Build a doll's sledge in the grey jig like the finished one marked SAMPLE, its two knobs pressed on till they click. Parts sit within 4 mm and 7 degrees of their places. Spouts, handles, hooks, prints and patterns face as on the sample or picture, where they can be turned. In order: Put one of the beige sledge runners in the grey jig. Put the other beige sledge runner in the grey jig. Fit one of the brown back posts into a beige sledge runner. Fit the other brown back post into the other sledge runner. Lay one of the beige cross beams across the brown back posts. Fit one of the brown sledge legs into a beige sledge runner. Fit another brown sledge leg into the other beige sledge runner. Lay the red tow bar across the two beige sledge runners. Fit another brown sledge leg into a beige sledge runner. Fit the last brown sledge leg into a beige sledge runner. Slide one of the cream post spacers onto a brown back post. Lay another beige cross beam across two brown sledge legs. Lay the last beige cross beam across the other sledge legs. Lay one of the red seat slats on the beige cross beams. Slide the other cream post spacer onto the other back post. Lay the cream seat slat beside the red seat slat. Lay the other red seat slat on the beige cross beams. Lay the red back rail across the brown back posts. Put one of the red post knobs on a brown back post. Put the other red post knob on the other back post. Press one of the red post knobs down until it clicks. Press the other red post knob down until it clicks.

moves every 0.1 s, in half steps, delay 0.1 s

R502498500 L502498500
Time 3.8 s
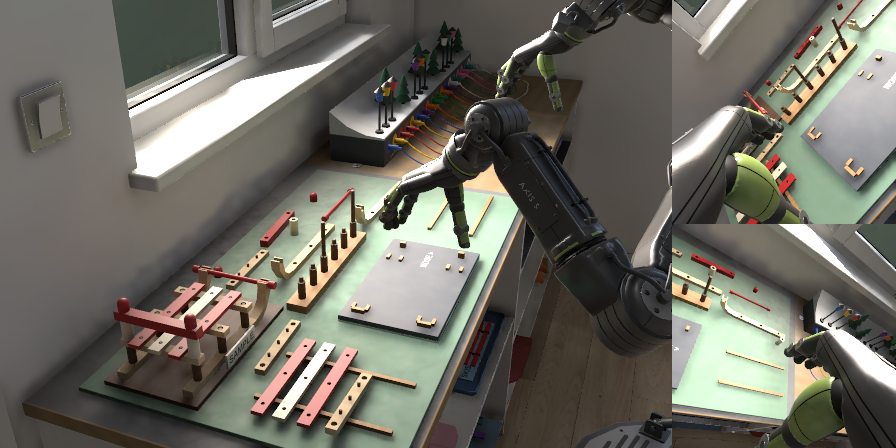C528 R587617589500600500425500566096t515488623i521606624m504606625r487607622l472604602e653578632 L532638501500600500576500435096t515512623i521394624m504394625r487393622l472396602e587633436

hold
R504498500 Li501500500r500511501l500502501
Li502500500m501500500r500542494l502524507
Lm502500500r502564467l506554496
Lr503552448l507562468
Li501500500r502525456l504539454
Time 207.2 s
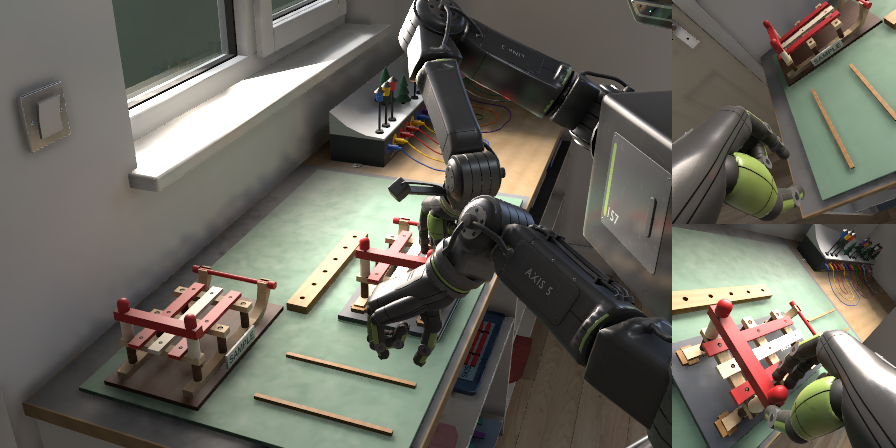C528 R536659519496600505489494599025t515527624i524567625m506567625r490541564l478539558e536574553 L517649439500600499595500469018t515476624i515430626m506456574r490460566l479460559e572607361

R482462500500498500500t500498500i500502500m500502500 L507492542504512508500
R446470495498492500500 L511492556504518512500
R418482490496486498500t500498500e504498510 L511490568506522514500
R402488488496484498500 L510488576508524514500
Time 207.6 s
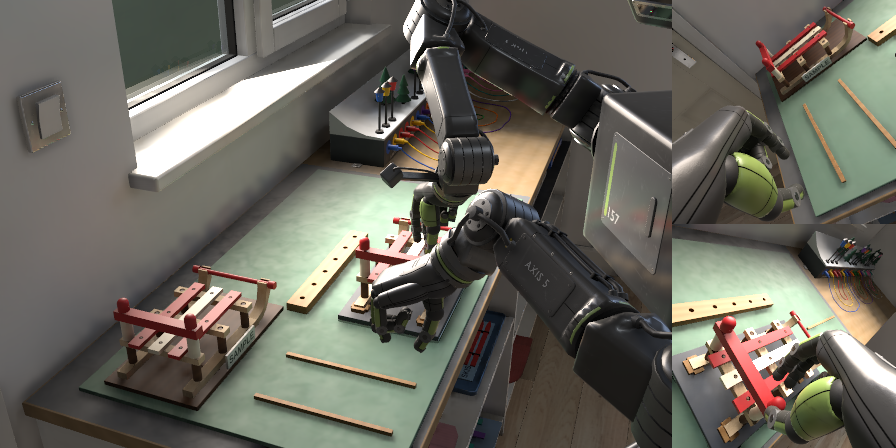C528 R530653518496600505486495599028t515525624i524569625m506568625r490541566l478539559e538572556 L518648447494600502592506460018t515476624i515430626m506456574r490460566l479460559e569607364

R396490488498482498500 L512488580508524516500
R396490488498482498500 L514488580508524516500
R402490488496482498500 L514488580510524514500e467508533
R412492488496484498500 L514490578512524514500e471510531
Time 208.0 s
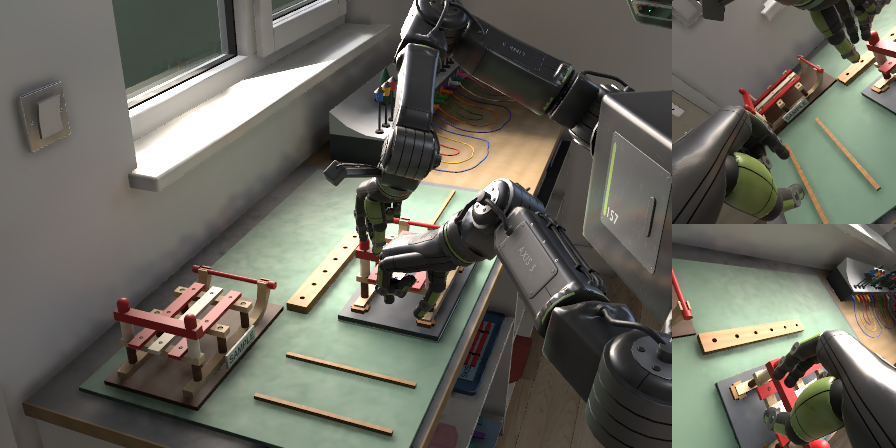C528 R507651516499600502473498596029t515525624i524569625m506569625r490541566l478539559e537574555 L520645465484598510581519445018t515476624i515430626m506456574r490460566l479460559e562609371

R428494491498488500500 L512490578512526514500
R448496493498490500500 L512488578512526514500
R470498493 L512488578514524512500
L512488578514524512500
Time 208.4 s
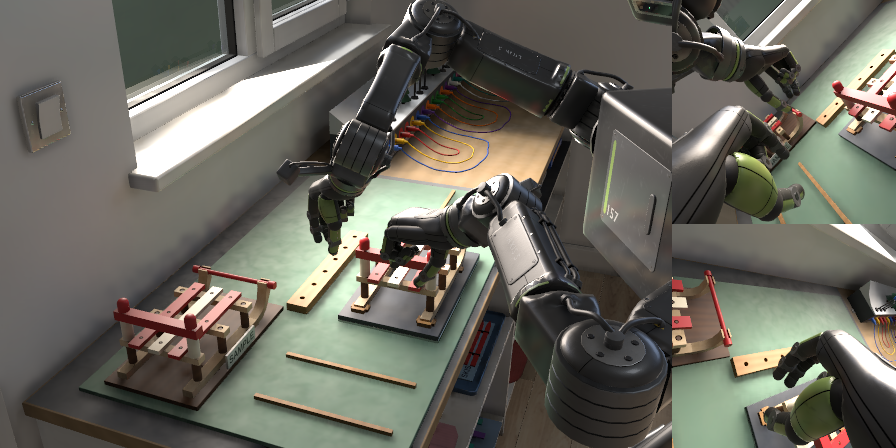C528 R491650514501600500464500593029t515525624i524569625m506569625r490541566l478539559e535576553 L523643483477595522567532433018t515476624i515430626m506456574r490460566l479460559e555612379

L511490572512524510500
L509490566512520508500e479514534
L509492552512516508500e485512526
L507494536508512506500
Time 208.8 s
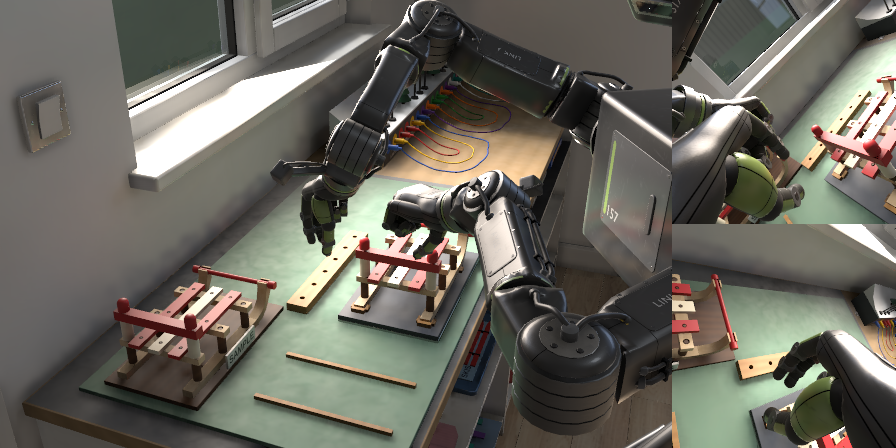C528 R490650514500600500463500593029t515525624i524569625m506569625r490541566l478539559e535577552 L525641500475590535552543426018t515476624i515430626m506456574r490460566l479460559e550616388

R502496500 L506494522504508502500
hold
L502498500
hold
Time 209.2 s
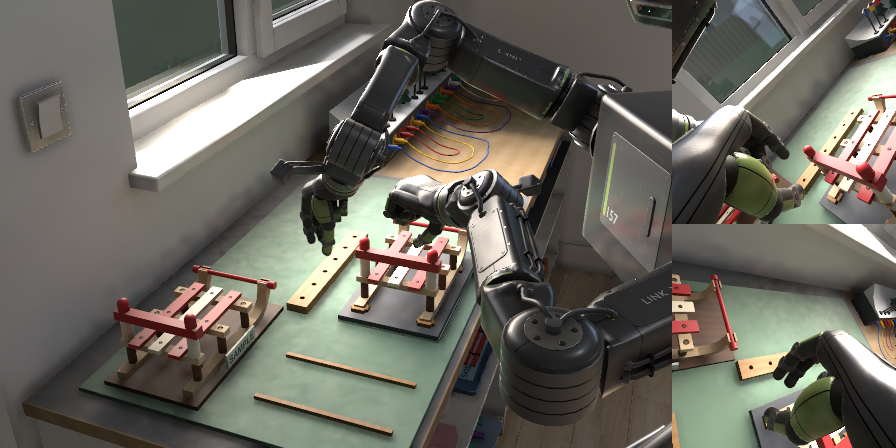C528 R489649514500600500463500593029t515525624i524569625m506569625r490541566l478539559e535577552 L526640505476588540546547424018t515476624i515430626m506456574r490460566l479460559e548617391

hold
B500500495
B500500482
B500500464
B501500449
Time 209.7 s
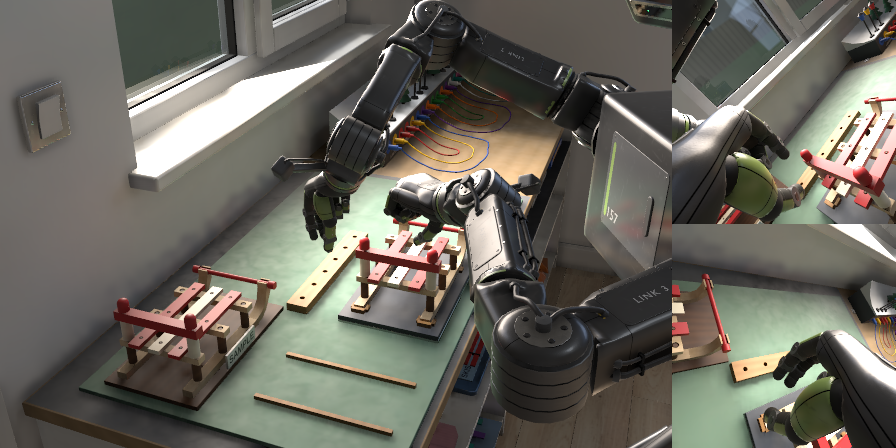C528 R491649518500600500467500594029t515525624i524569625m506569625r490541566l478539559e537577554 L527640509477588541543547423018t515476624i515430626m506456574r490460566l479460559e546617393

B501500442
B501500442
B501500449
B500500462
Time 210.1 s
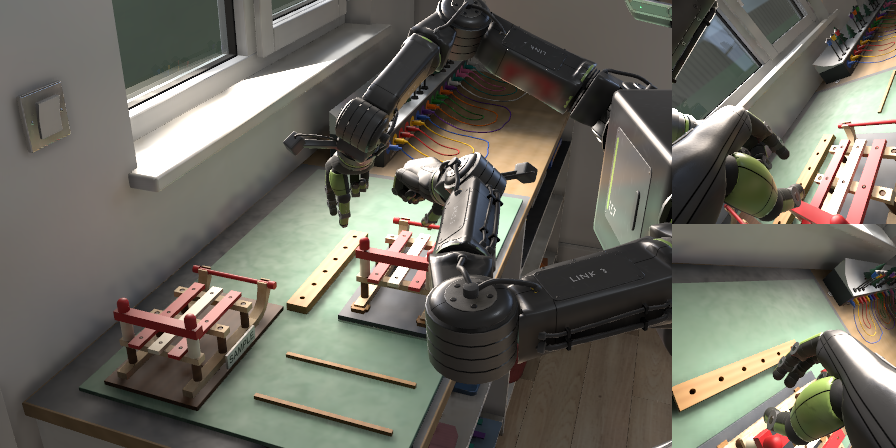C528 R499649541500600499484501599029t515525624i524569625m506569625r490541566l478539559e550577567 L533640525485588544529547416018t515476624i515430626m506456574r490460566l479460559e532617407

B500500480
hold
L500498498502500500500
L500498498
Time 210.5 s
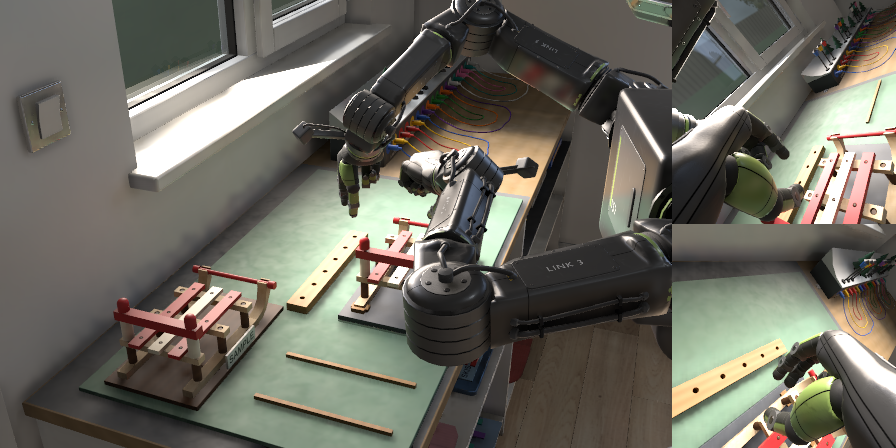C528 R502649547500600499489501599029t515525624i524569625m506569625r490541566l478539559e556577573 L535640530487588545524547415018t515476624i515430626m506456574r490460566l479460559e526617414

hold
hold
R502498502t500499500i500501500m500501500 L502500500
R504498518t500492500i500508500m500508500 L504514498
R507498538 L506528496500498500500
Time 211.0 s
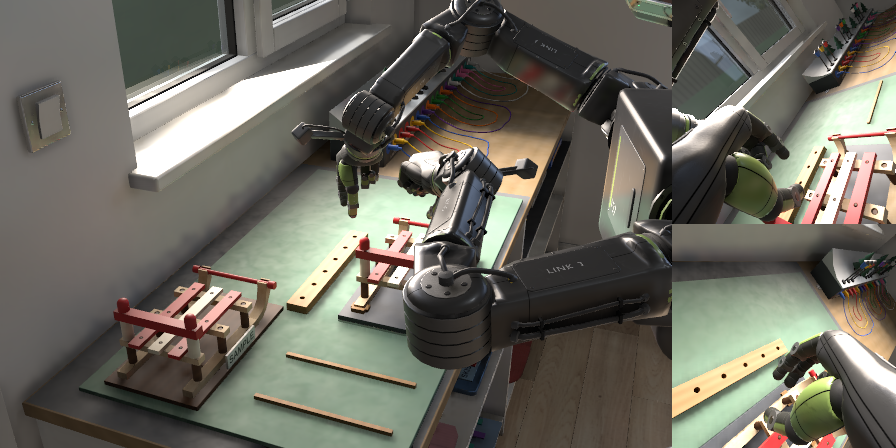C528 R502649547500600500489500599030t515524624i524569625m506569625r490541566l478539559e556577573 L535640530487588545525547415018t515476624i515430626m506456574r490460566l479460559e527618413

R509498558 L506532496
R509498568 L504528498
R509498558 L502518500
R507496540
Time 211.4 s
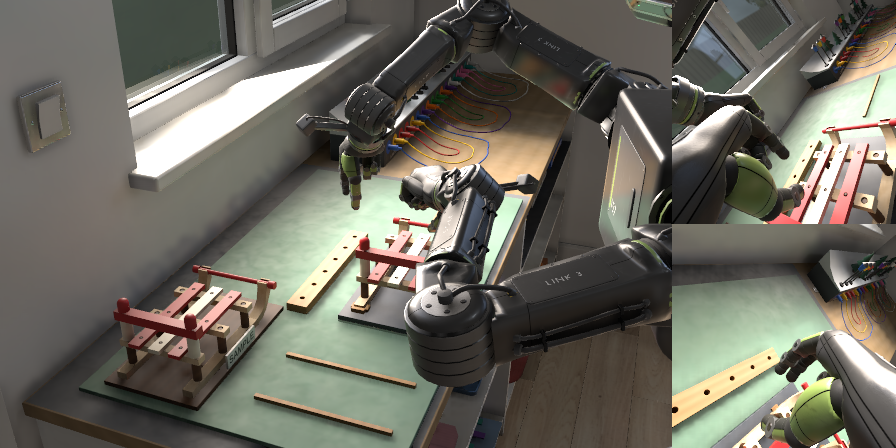C528 R504650559500600499489501599045t515517624i524577625m506577625r490541566l478539559e561577581 L536647529487588545525547416018t515476624i515430626m506456574r490460566l479460559e528624413

R504496520
hold
hold
hold
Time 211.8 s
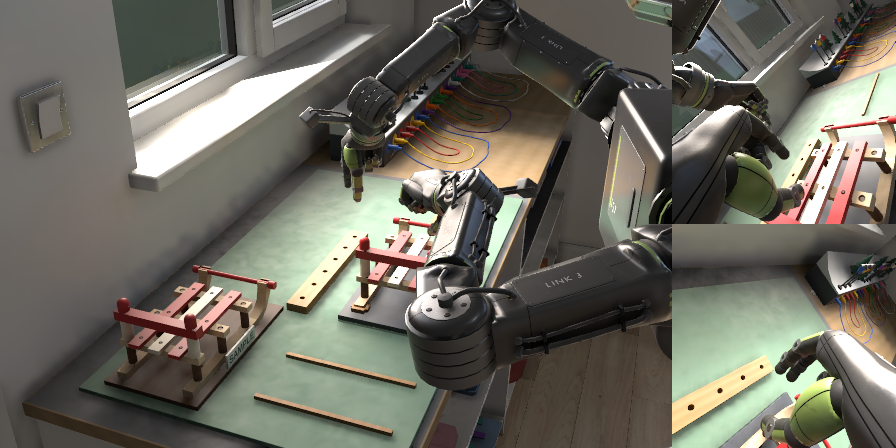C528 R504649565500600499489501599045t515517624i524577625m506577625r490541566l478539559e564578585 L536648529487588545525547416018t515476624i515430626m506456574r490460566l479460559e528624413

hold
Lt505498500i500497500m500500501
Lt528486498i500476499m499498517r500501506l500501501
Lt547466486i503451491m497474545r498493531l499500516
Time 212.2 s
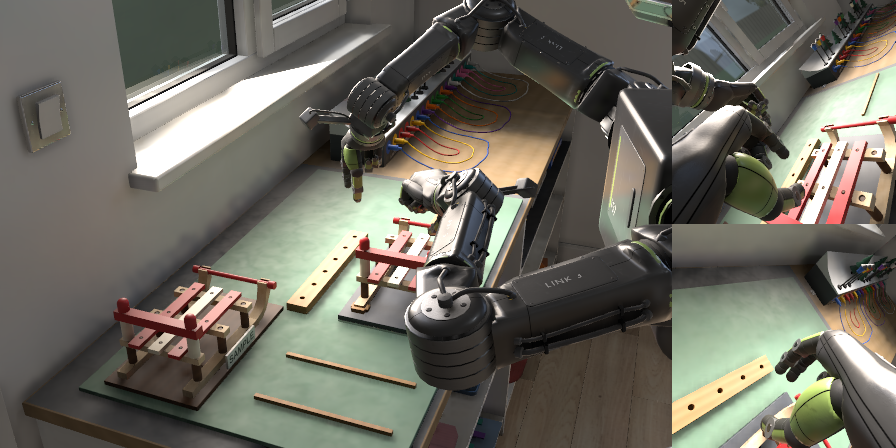C528 R504650565500600499489501599045t515517624i524577625m506577625r490541566l478539559e564578585 L536648529487588545525547416018t518475625i515429626m506456575r490460567l479460559e528624413

Lt547448469i508439478m496422545r494452553l492480540
Lt522439457i510454476m499394510r490408534l483437538
L502498498500500502500t496450461i509475481m501417484r490406501l479422513
Lt486471478i505489490r500438477l486439489
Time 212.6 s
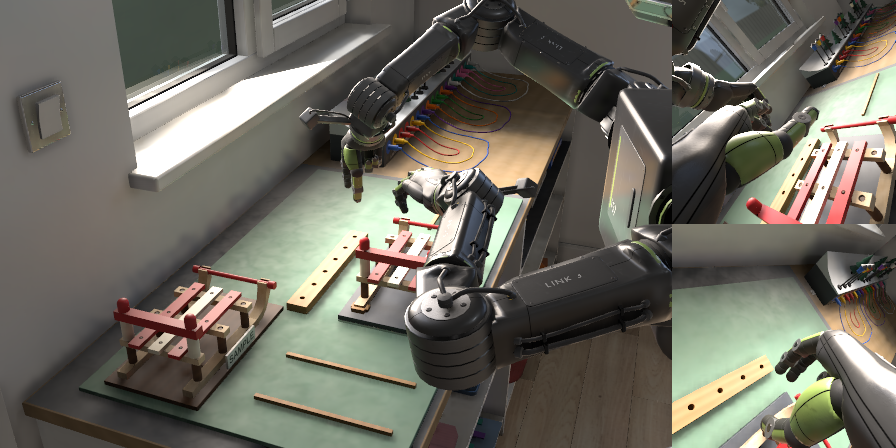C528 R504650565500600499489501599045t515517624i524577625m506577625r490541566l478539559e564578584 L536648529486588545525547416035t572416589i523365605m503368619r481396621l467424605e528624413

L502498498t493490492i502494494m501490490l496476486
Lt494496498r503492493l502492493
L502506498m500498498l501494494
L502524498l501495495
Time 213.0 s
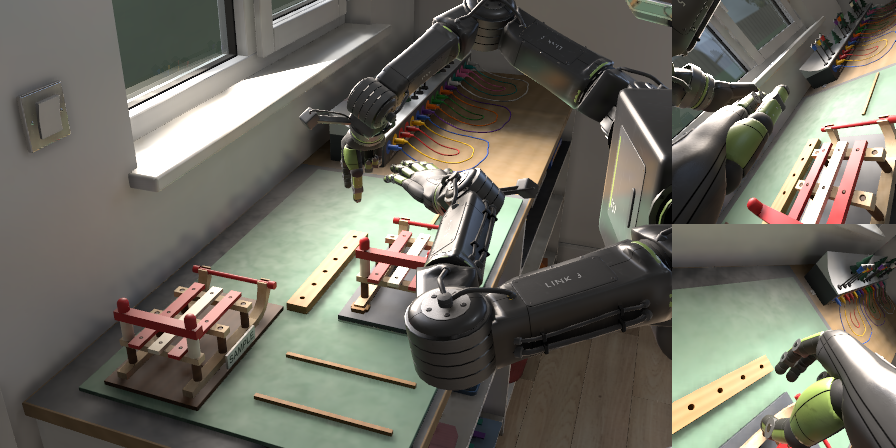C528 R504650565500600499489501599045t515517624i524577625m506577625r490541566l478539559e564578584 L536648529486588545525547416031t559398575i527357597m504347602r482355598l460381589e528624413

L500544498
L500560498
L502568498500500500500e514542494
L502570498e516542496
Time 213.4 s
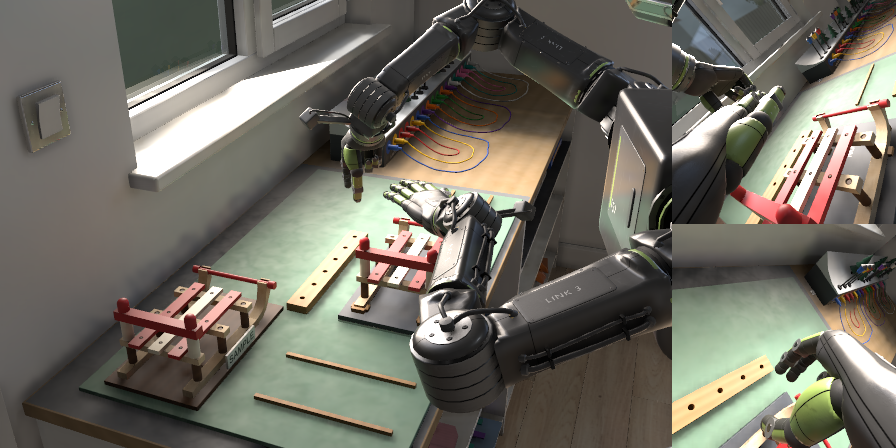C528 R504650565500600499489501599045t515517624i524577625m506577625r490541566l478539559e564578584 L535659529486588545525547416030t556396575i527357597m504347602r483355598l460377585e530632412

L502560498
L502548498
L502538498
L500530498
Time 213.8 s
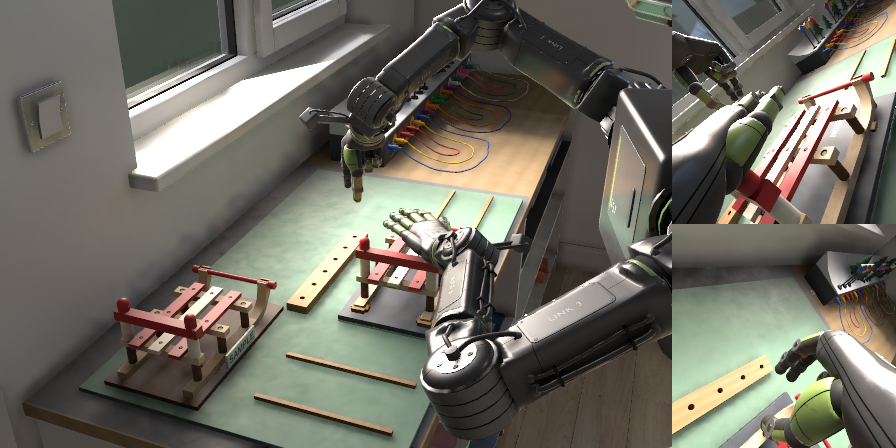C528 R504650565500600499489501599045t515517624i524577625m506577625r490541566l478539559e564578584 L536671529486588545525547416030t556396575i527357597m504347602r483355598l460377585e534640411

L500524498
L500520498
L500520498
L500526496
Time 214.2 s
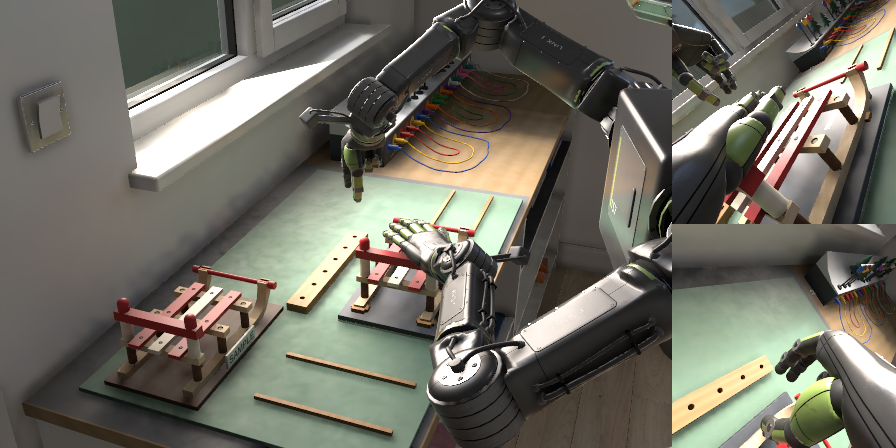C528 R505649565500600499489501599045t515517624i524577625m506577625r490541566l478539559e564578584 L535675529486588546525548416030t556396575i527357597m504347602r483355598l460377585e535644411

L500532496
L498534496
L498536496
Lt500499500
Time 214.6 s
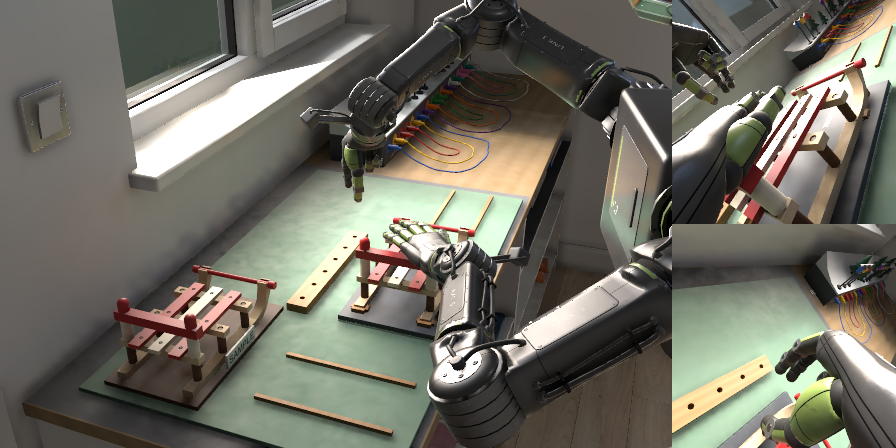C528 R505649565500600500489500599045t515517624i524577625m506577625r490541566l478539559e564578584 L535676529486588544524547415030t556396575i527357597m504347602r483355598l460377585e535643411

hold
hold
L498536498t497499500
L498538498t497498500
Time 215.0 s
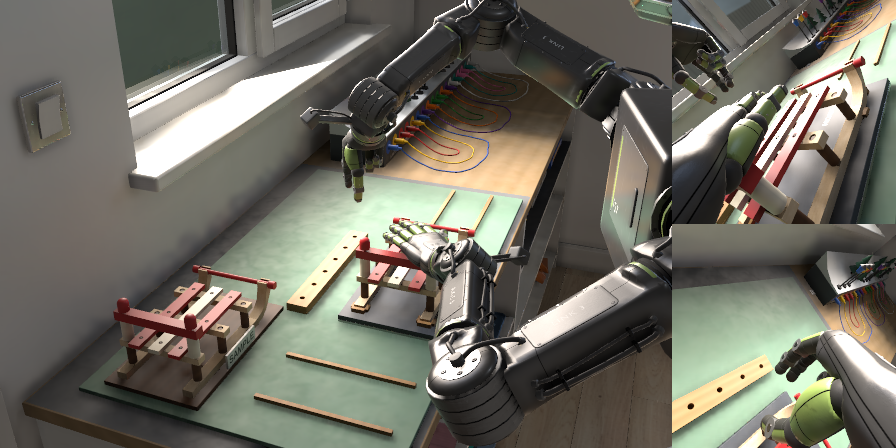C528 R505649565500600500489500599045t515517624i524577625m506577625r490541566l478539559e564578584 L535676529485589543524546414031t558397574i527357597m504347602r483355598l460377585e535643411

hold
hold
L500524498
L502508500
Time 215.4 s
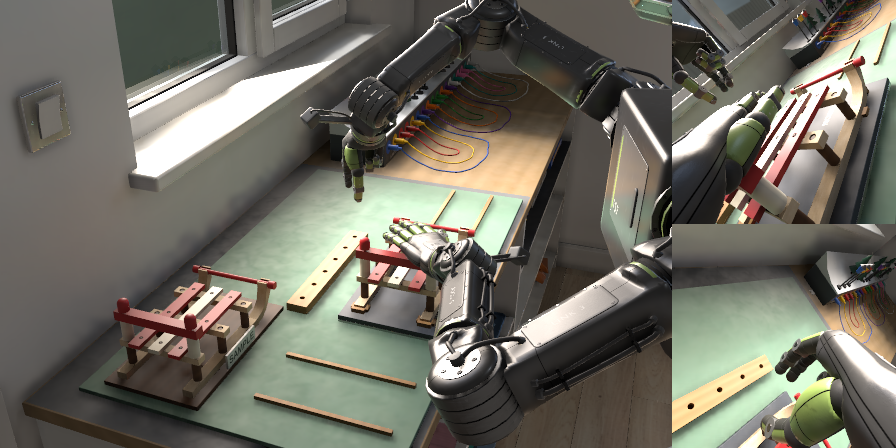C528 R505649564500600500489500599045t515517624i524577625m506577625r490541566l478539559e564578584 L535676529486589543524545414029t555396574i527357597m504347602r483355598l460377585e535643411

L502496502
L502484504
L498470504
L490462506e486472504
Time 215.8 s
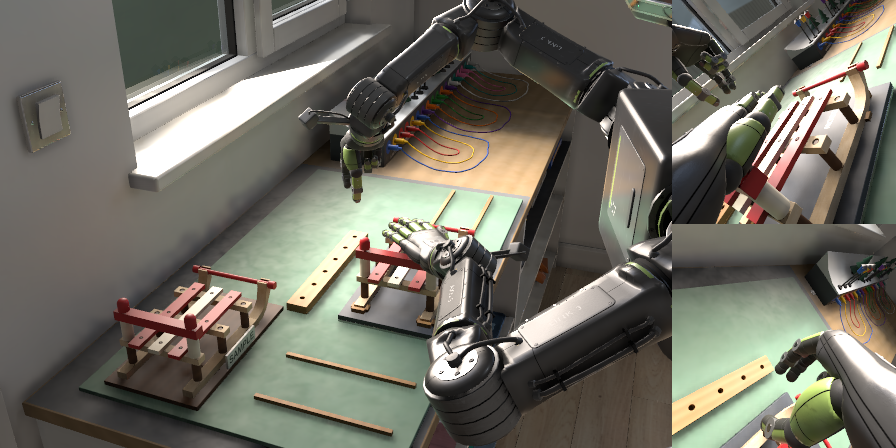C528 R504650565500600499489501599045t515517624i524577625m506577625r490541566l478539559e564578584 L535674529486589544525546415029t555396574i527357597m504347602r483355598l460377585e535643411

L468470513
L444484521
L427492527
L423494530
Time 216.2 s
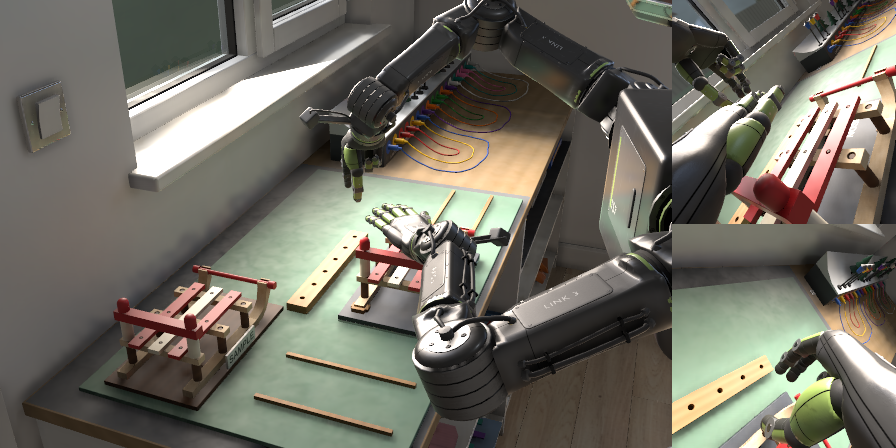C528 R504649565500600499489501599045t515517624i524577625m506577625r490541566l478539559e564578584 L526669533486588545525547415029t555396574i527357597m504347602r483355598l460377585e531636414

L425494530
L433498527
L450510515
Rt495496500 L470520507m496496496
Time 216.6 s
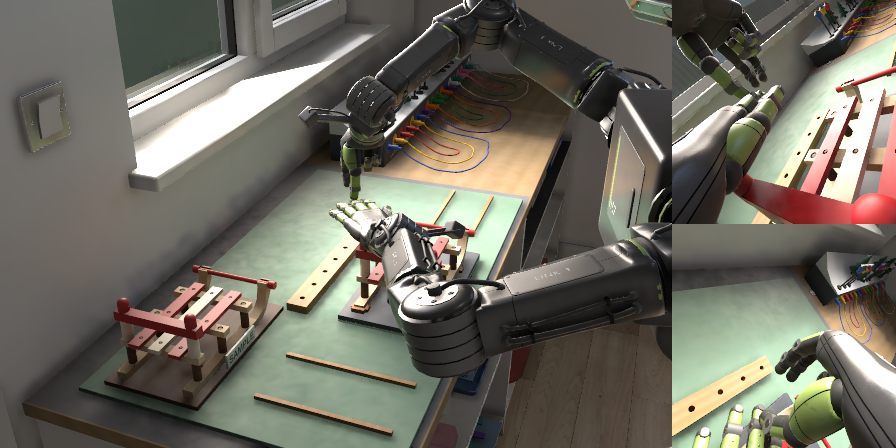C528 R504649565500600499489501599042t518520624i524577625m506577625r490541566l478539559e564577584 L510670540486588545525547415028t555396574i527357597m506349605r483355598l460377585e527628422

L488528502t501500500
L500526498
Rt501500500 L504522498m500501501
Rt501500500 L502520498t501501500
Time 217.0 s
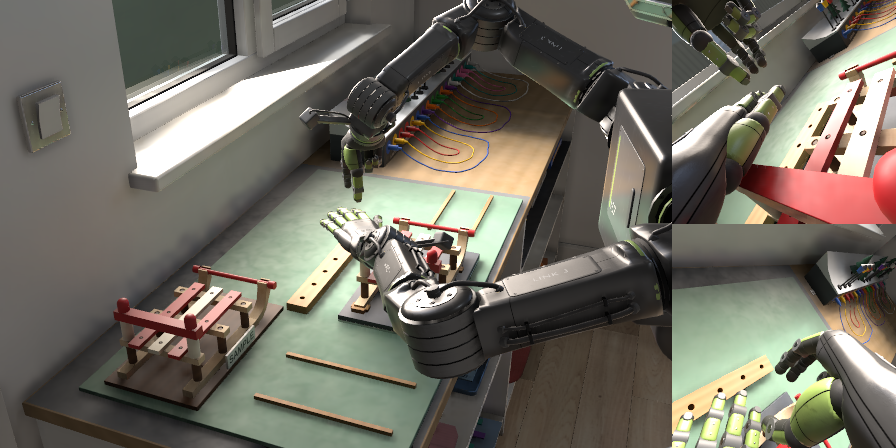C528 R504650565500600499489501599045t514516624i524577625m506577625r490541566l478539559e564578585 L508675541486588545525547415030t556396574i527357597m504346601r483355598l460377585e528630424

L500528496
L500536496t500500501
L500538496
L500542494
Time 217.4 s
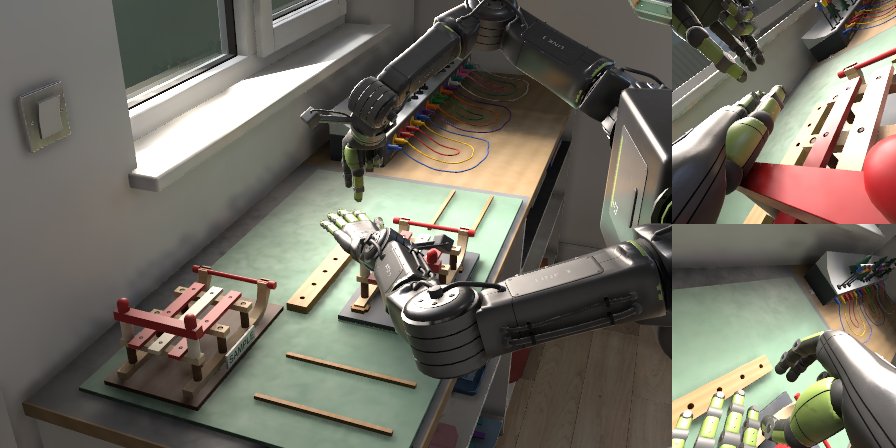C528 R505649565500600500489500599045t515516624i524577625m506577625r490541566l478539559e564578584 L508676541486588545524547415030t557397574i527357597m504347602r483355598l460377585e528631425

hold
L500542496
hold
hold
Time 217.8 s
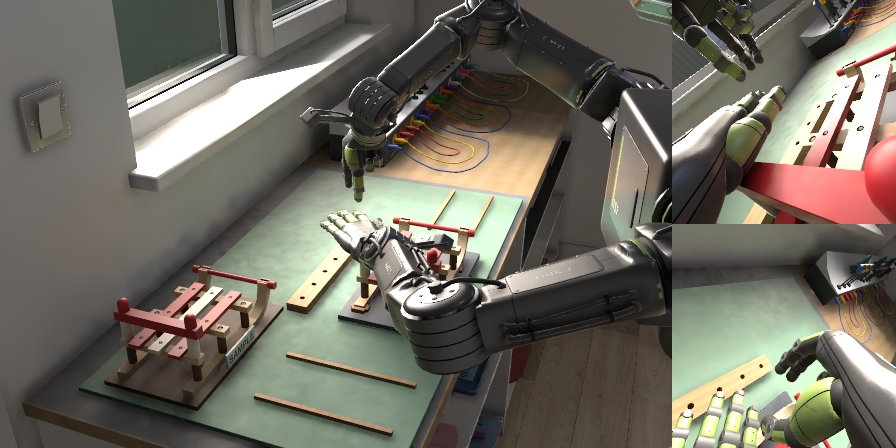C528 R505649564500600500489500599045t515516624i524577625m506577625r490541566l478539559e564578584 L508676541486589544524546415030t556396575i527357597m504347602r483355598l460377585e528630425

L502526496t499499500
L502510498
L502498500
L502484500t501500500
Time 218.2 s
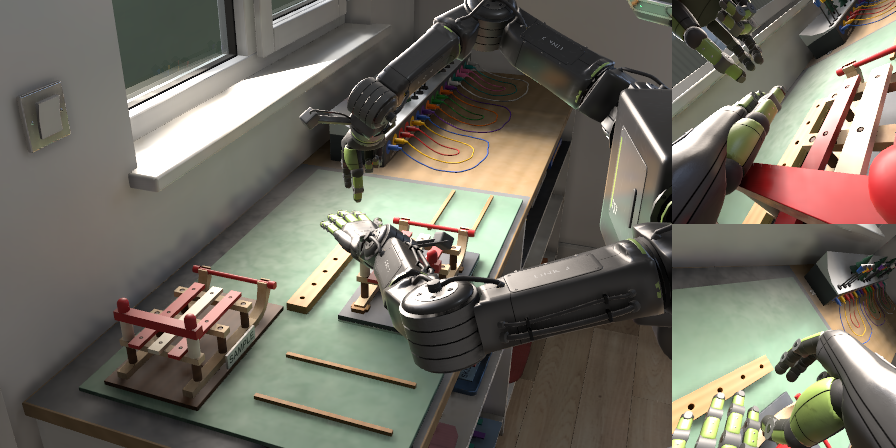C528 R504650565500600499489501599045t515516624i524577625m506577625r490541566l478539559e564578584 L508676541486589543525545414029t555396575i527357597m504347602r483355598l460377585e527629425

L504468500t501500500e496484496
L504456494
L505454470496502498500t501500500
L503454444492504496500t501500500
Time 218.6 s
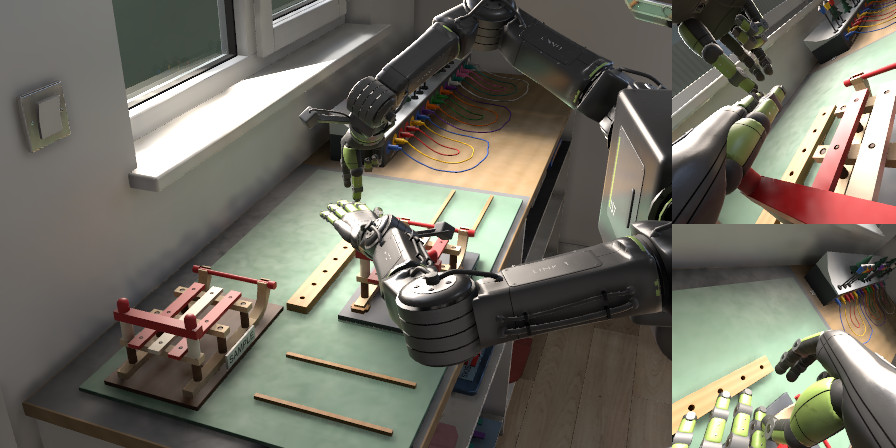C528 R504649565500600499489501599045t515517624i524577625m506577625r490541566l478539559e564578585 L508670540487589544525546415029t556396574i527359599m504347602r483355598l460377585e527626424

L504458422488506496500
R502502498502500500500 L506464412486508496500t498499500i500496495
L506476420486506496500i500499499
L505480436488504496500
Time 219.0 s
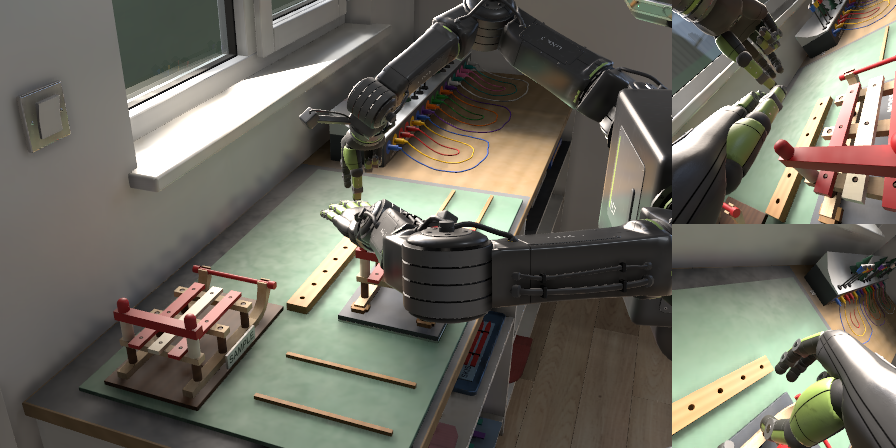C528 R504649565500600500489500599046t515516624i524577625m506577625r490541566l478539559e564578585 L509663523491593535522536409030t556396574i527357597m504347602r483355598l460377585e526605413

L507484446488506496500e524376512
L507484450488506498500t501501500e537344553
L503482450490502500500e548350573
L505484446488502498500t501500500e545400547
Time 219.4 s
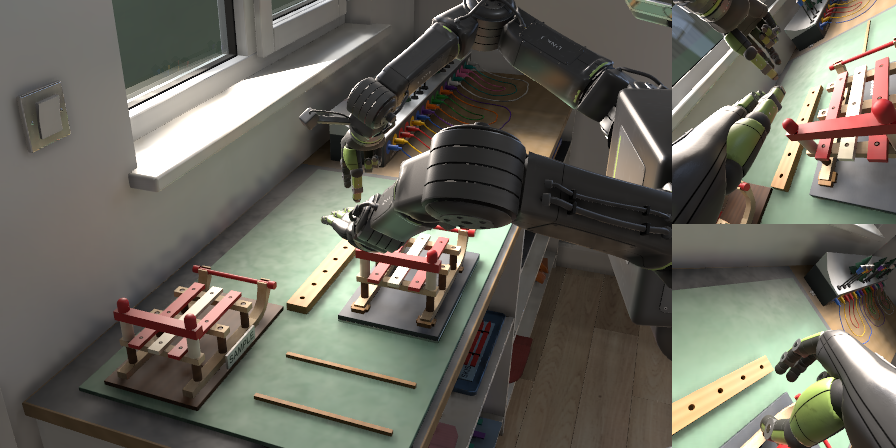C528 R504649565500600500489500599046t515516624i524577625m506577625r490541566l478539559e564577584 L509659511494596527519528406030t556396574i527357597m504347602r483355598l460377585e532579415

L503486444488504498500t500499500e530452503
L505488442488504496500e519480472
L505486444490504496500e515488462
R502498498 L503486446490504498500t495498500e515492460
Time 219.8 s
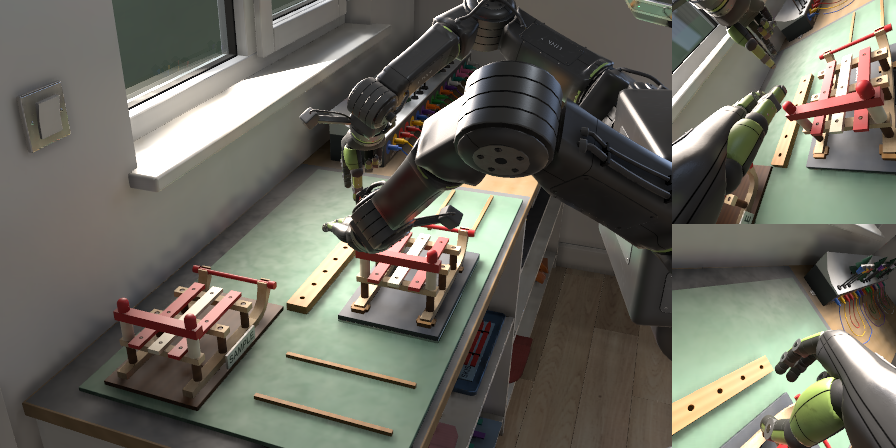C528 R504649565500600500489500599046t515516624i524577625m506577625r490541566l478539559e564578584 L509656498496598520518520404030t557397574i527357597m504347602r483355598l460377585e539565416

L503486446488504498500t499500500e515494456
L505482436486504496500t495498500e519496450
L506480424484504498500t499500500e525496443
L504480420484506498500t501500500e527498443
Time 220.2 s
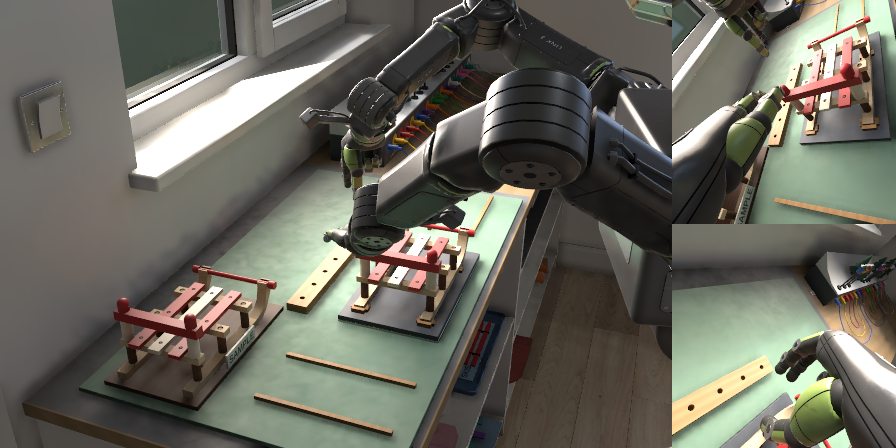C528 R504650565500600500489500599046t515516624i524577625m506577625r490541566l478539559e564577584 L510653485498599511515511402029t554395574i527357597m504347602r483355598l460377585e543563405

L504480424484506498500e527502449
L503484438486504498500t502501500e523504458
L503488456490502498500t501501500e515504472
L503492474494502500500e508500486
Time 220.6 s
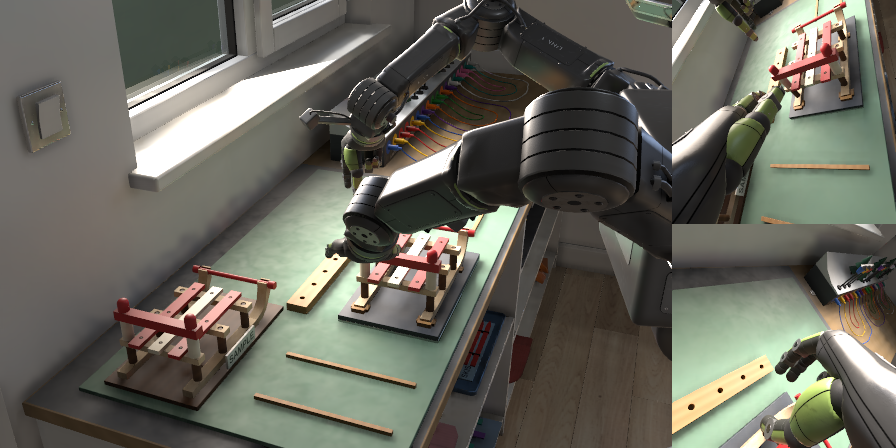C528 R504649565500600500489500599046t515516624i524577625m506577625r490541566l478539559e564578584 L510650469500600501511501401029t555396574i527357597m504347602r483355598l460377585e549564393

Le502500496
hold
hold
hold
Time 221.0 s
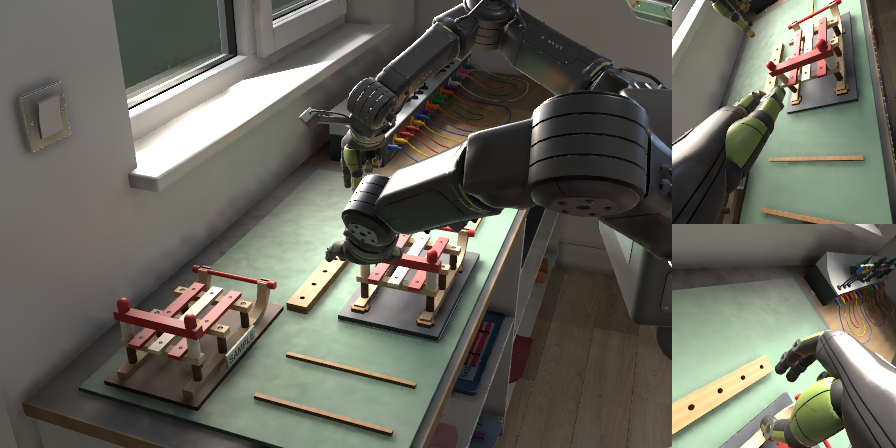C528 R504650565500600500489500599046t515516624i524577625m506577625r490541566l478539559e564578584 L510649467500600499511499401030t556397574i527357597m504347602r483355598l460377585e550564391

L502496500
hold
hold
hold
hold
